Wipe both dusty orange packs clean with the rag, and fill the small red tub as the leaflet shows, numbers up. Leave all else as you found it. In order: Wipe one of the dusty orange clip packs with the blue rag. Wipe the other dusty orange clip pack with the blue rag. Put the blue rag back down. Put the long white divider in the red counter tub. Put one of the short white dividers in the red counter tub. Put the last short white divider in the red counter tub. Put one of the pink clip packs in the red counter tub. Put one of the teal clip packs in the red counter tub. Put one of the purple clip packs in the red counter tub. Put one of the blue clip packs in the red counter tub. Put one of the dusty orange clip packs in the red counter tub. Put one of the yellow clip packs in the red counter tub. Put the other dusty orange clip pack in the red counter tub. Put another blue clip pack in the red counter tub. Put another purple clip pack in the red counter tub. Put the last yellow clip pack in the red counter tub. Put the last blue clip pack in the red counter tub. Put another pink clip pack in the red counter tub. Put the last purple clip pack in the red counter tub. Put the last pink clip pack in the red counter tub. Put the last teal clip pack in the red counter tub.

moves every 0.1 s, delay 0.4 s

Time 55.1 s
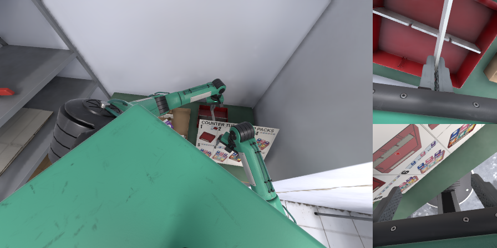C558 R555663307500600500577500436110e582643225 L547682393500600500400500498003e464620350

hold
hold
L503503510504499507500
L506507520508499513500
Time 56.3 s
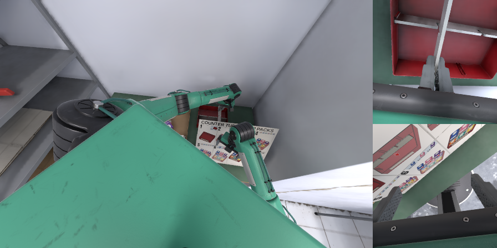C558 R554663307500600500577500436110e581644225 L562687395484598509403483515003e489613348

L500503499498500500500
L499502499
L500501499
L501501499
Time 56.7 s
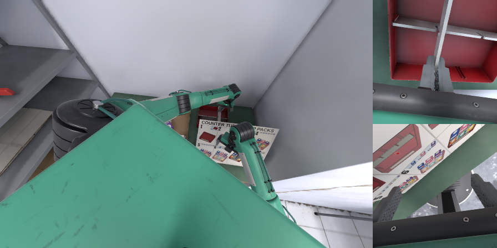C558 R554663307500600500577500436110e582643225 L562689395483598505403483516003e491613347

L503501498
L503500498
L504499498500499498500
L504499498500500497500
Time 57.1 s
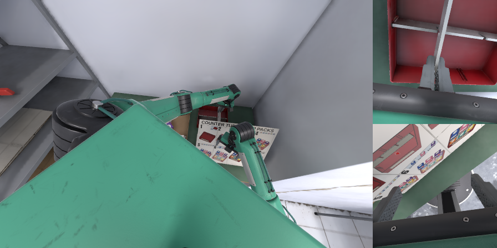C558 R555663307500600500577500436110e582644225 L563690395483599504403483516003e493613347

L502500498499500494500
L499500498498500492500
L496501499498499491500
L495501500499499492500
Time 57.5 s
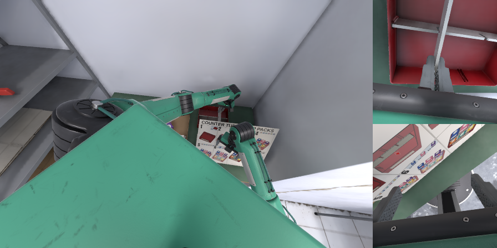C558 R555663307500600500577500436110e582644225 L564691395484599504403484516003e495612346

L495501500499500494500
L495502500499500496500
L496501500
hold
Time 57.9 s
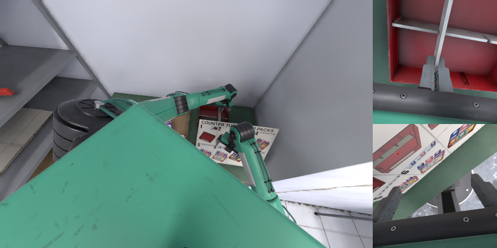C558 R555663307500600500577500436110e582644225 L563692395495600501401495516003e488615347

hold
L498508499
L498517499
L498522498
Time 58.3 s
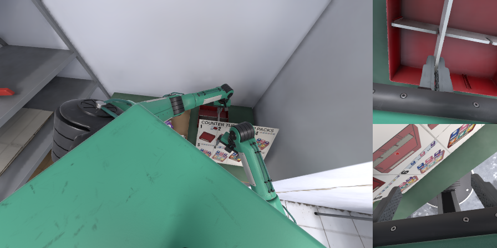C558 R554663307500600500577500436110e582644225 L562693395501600500401501516003e483617347

L498519499
L498512499
hold
L498500499
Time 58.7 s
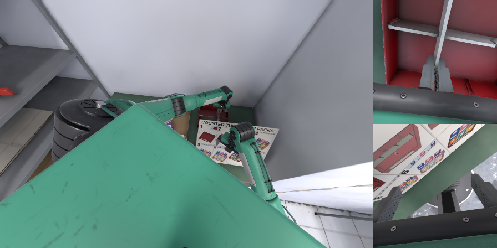C558 R555663307500600500577500436110e582644225 L562697395501600500401501516003e485617346

hold
L498500499500500500515
hold
hold
hold
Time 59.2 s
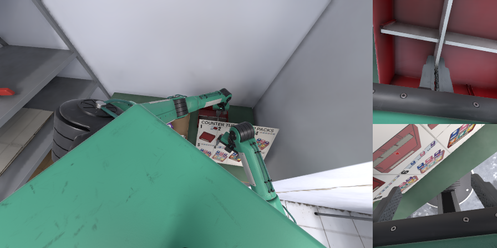C558 R554663307500600500577500436110e582644225 L562701395501600500401500516003e488618345

L500497498
L500488498
L499476499500499500534
L494460499500496500500
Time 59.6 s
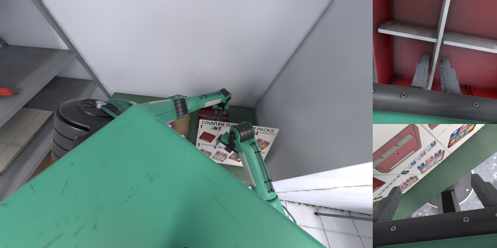C558 R555663307500600500577500436110e582644225 L562702395501600500401501516018e488618345

L487451497500490500500
L473452494500479500500
L462461492500468500500
L455472491500463500500
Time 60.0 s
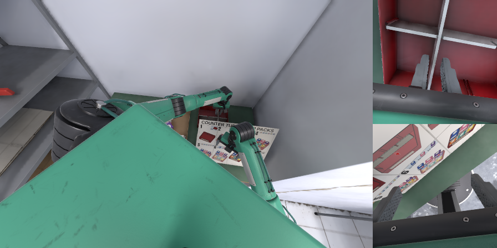C558 R554663307500600500577500436110e582643225 L562695395501600500401501515031e485618346

L454478491499461500500
L454482491499461501500
L454482491499461501500
L453482490499461500500
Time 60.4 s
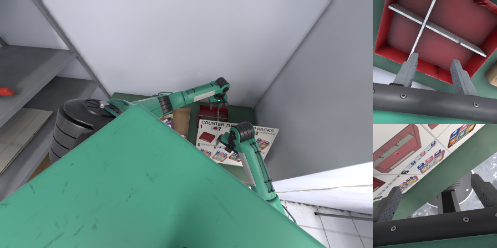C558 R555663307500600500577500436110e582644225 L550678393501600501402501481052e468619350

L450483490500461500500
L445486491500463501500
L440488492499465501500
L437493494499471500500
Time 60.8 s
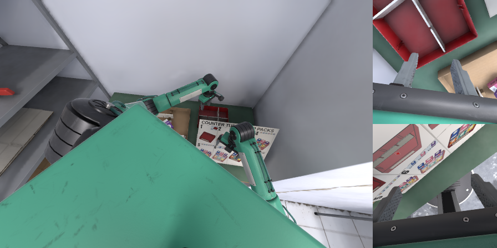C558 R555663307500600500577500436110e582643225 L531670390501600501427501431052e450624347

L437497495500476500500
L437501496500482501500e452493478
L437504497499487501500
L438507498499492500500
